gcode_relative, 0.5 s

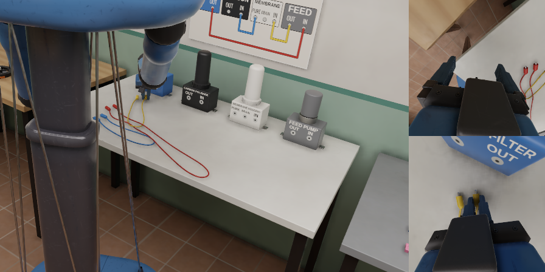R 727 -28 822, 41 8 -91, 19 -98 0, 14. L 536 320 886, 13 -7 -99, 29 -95 10, 94. Base. Camera -1014 -411 1593, 88 4 -48, 10 -99 10

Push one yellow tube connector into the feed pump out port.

T1 G91 G1 X-35.8 Y-72.7 Z48.9 A0.1 B-0.1 C-4.2 S0.0
